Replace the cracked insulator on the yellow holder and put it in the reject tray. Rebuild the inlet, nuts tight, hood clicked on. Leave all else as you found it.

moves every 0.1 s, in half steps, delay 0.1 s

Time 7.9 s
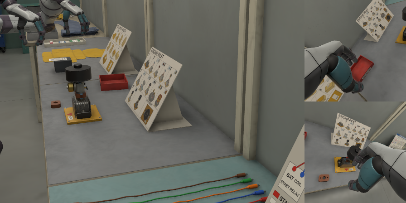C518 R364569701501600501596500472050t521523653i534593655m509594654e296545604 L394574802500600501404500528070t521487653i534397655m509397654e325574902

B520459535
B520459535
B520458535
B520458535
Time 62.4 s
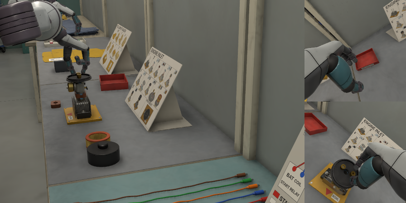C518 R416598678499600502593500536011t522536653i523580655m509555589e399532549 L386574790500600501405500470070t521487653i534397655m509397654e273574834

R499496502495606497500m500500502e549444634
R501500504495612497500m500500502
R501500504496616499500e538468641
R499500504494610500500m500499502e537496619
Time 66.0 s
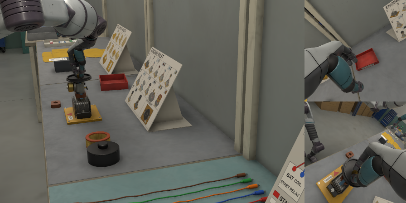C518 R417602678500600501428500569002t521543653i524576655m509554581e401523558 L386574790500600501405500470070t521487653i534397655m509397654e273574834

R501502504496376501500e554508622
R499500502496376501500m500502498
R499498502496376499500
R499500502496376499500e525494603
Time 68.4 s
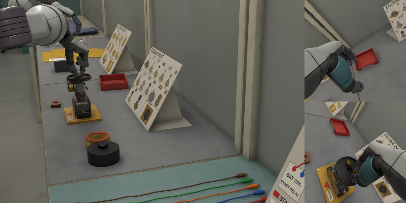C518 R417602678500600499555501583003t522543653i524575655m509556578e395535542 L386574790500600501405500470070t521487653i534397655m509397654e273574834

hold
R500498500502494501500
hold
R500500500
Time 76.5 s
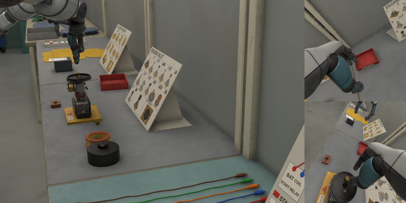C518 R414588689499600500497499600011t521536653i523580655m509555593e391504557 L386574790500600501405500470070t521487653i534397655m509397654e273574834

hold
hold
R500504500
R499514498e509520496
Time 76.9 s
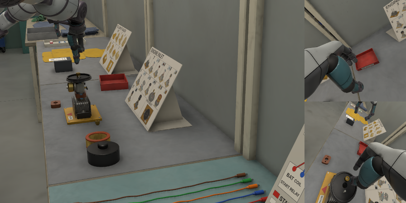C518 R414588690499600500497499600011t521536653i523580655m509555593e391504557 L386574790500600501405500470070t521487653i534397655m509397654e273574834

R499528498e518540489
R501546496e524556488
R501558496e528566489
R499552498e524558490
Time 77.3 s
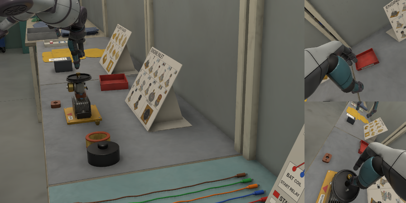C518 R414595689499600500497500600011t521536653i523580655m509555593e394511556 L386574790500600501405500470070t521487653i534397655m509397654e273574834

R500536500t500502500i500497500e515536496
R500522500t500505500i500495500
R498514501t500505500
Rt500503499i500496499
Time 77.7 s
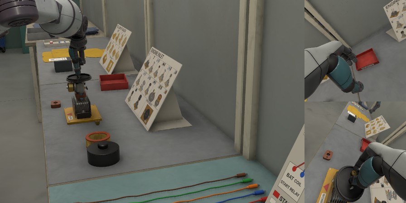C518 R414602689499600501497499600007t521539653i523577655m509555593e398519554 L386574790500600501405500470070t521487653i534397655m509397654e273574834

R500504500t501510497i502489496m500500498
Rt502519494i503480493m500499496
Rt503524491i505476490
R500500500500496500500t503525491i505475490m500500496
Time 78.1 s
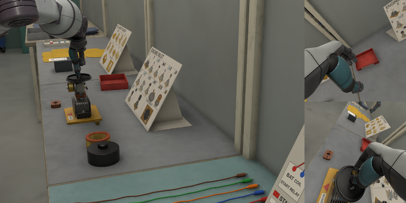C518 R414603689499600501497499600003t521541653i524574654m509554590e398519555 L386574790500600501405500470070t521487653i534397655m509397654e273574834

R500500500500472500500t503525491i504475490m500500496
R500500500500444500500t504525491m500500496
R500500500500432500500t506525491m500500496
R502500501499422502500
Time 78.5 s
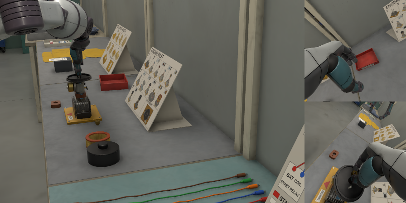C518 R414603689500600501471499596002t520542652i524574654m509554585e401526555 L385574790500600501405500470070t521487653i534397655m509397654e273574834

R502500501499408502500t505524491m500500496
R502500501498394501500t504522492i504476491m500500496e553536594
R502500501498384501500t504521493i504477492
R501500504496378501500t504520493i504478492m500501498e547512626
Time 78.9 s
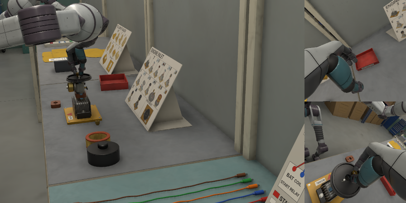C518 R414603689500600501417500556002t521542652i524575655m509554580e411536567 L386574790500600501405500470070t521487653i534397655m509397654e273573834

R501500504496376501500t503519494
R501500502496376499500t503517495i503480493m500501499e528494623
R501500502496376499500t502516495i502481493
R501500502495376497500t502514496i502482494
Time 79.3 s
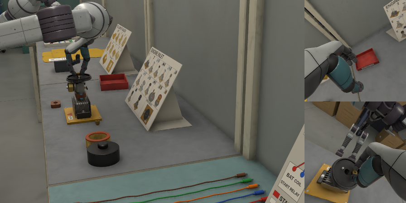C518 R414603689499600501405499470003t522542653i524575655m509555579e419539591 L386574790499600501405500470070t521487653i534397655m509397654e273574834

R501500502497376497500t503514496i503484495e506488581
R501498502497376497500t503513496e497460559
R501498502497376497500t502513496i502485495e487434545
R500500500497376497500t502511496i502485495e483432523
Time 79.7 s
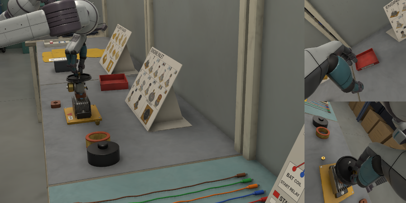C518 R413603689499600501464500407003t522542653i524576655m509556579e420536606 L386574790500600501405500470070t521487653i534397655m509397654e273574834

R502498499499376496500t502511497
R502498499501376498500t502512496i502484495e490474470
R502500499501376498500t502516495i503480493
R502500499501376498500t503517494i504479492e486484423
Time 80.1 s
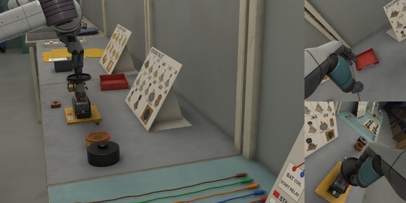C518 R413603689499600500550500413004t521542652i524575655m509555579e418527606 L386574790500600501405500470070t521487653i534397655m509397654e273574834

R500500500501376498500t504519494
R500500500502378499500i504479493e476504376
R500500500504382501500t505522492i504477491
R500500500504386501500t505523492i504476491e463532357
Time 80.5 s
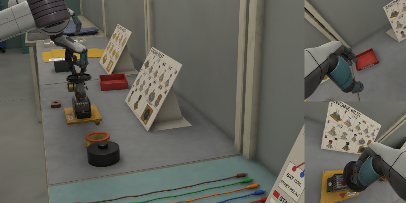C518 R414603689500600499599500485003t521542652i525574655m509555579e414525587 L386574790500600501405500470070t521487653i534397655m509397654e273574834

R500500500504394501500t505522493i503477491
R500500500502402501500t505521493e460540384
R500502500503410503500t503512497i500487496e455510406
R500502500505420503500t500501500i500499500e459500430
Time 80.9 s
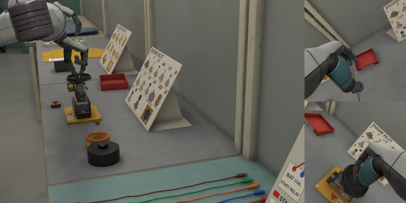C518 R414603689501600499582500557003t521542653i526574655m509555579e407532561 L386574790500600501405500470070t521487653i534397655m509397654e273574834

R500500500505426503500t500499500i501500500
R502502499503432503500i501501500
R504502501503456503500
Rt500499500i500501500
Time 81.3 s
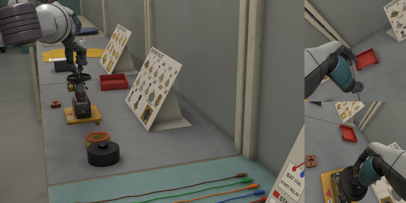C518 R414603689501600500543499590006t521539653i526576655m509555579e401533550 L385574790500600501405500470070t521487653i534397655m509397654e273574834

Rt500498499i500503499
hold
Ri500501500
hold
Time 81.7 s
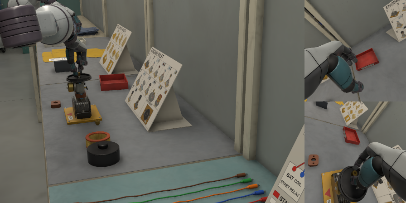C518 R414603689500600501541499591009t520537652i526578654m509555579e400535549 L386574790500600501405500470070t521487653i534397655m509397654e273574834

R499500498t500501501
R498502499t500501500
Ri500501500m500500501
Rt500499500i498501500m500499506
R500500500i498502500
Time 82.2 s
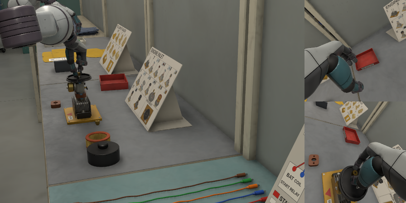C518 R414603689499600501541499591008t521538652i526578655m509555579e400535549 L386574790500600501405500470070t521487653i534397655m509397654e273574834

hold
R500496500498512501500i500501500
R500490500498542501500
R498486501499566498500m500500502
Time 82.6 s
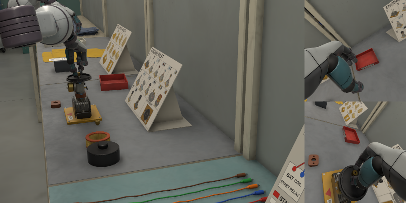C518 R414603688499600501544500590010t520537652i525580655m509554584e400534549 L386574790500600501405500470070t521487653i534397655m509397654e273574834

R498484501499576498500t501499501i499500500m500500505
R498482501499584498500m500500506
R501480502498592499500m500500505e531448587
R501484502498598499500e532442609
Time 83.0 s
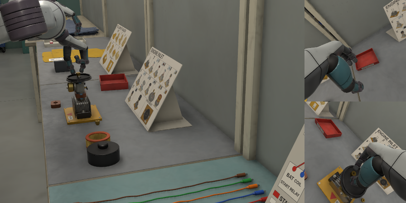C518 R413600688499600502583500556011t521536653i524580655m509554589e404529557 L386574790500600501405500470070t521487653i534397655m509397654e273574834

R499490504497606497500i499500500m500500502e534442632
R499496502495612497500e531450645
R501498504495618497500
R501498504496620499500
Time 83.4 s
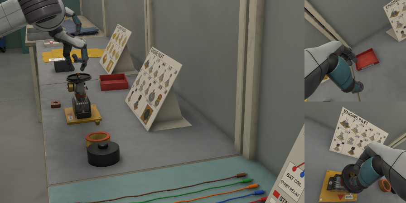C518 R413598689500600503599501484011t521536653i523580655m509554592e410519581 L386574790499600501405500470070t521487653i534397655m509397654e273574834

R501500502494612500500
R501500502494604500500
R501500502496608501500
R501500502498616501500e509514551
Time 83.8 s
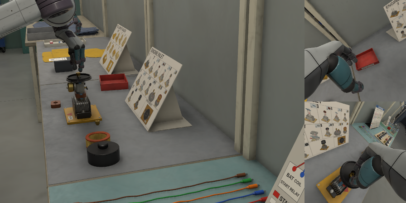C518 R413597689501600501556501417011t521536653i523580655m509554592e415519602 L386574790499600501405500470070t521487653i534397655m509397654e273574834

R502502501496622501500
R502502501497624503500e504508514
R502500501499624502500
R504498499500624500500e500506469
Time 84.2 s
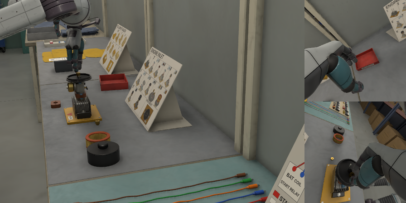C518 R413598689501600500474500404011t521536653i523580655m509554592e416522609 L386574790500600501405500470070t521487653i534397655m509397654e273574834

R501500498501624502500
R501500498502624501500e492502421
R503500497502624501500
R504498499502624501500e479498394
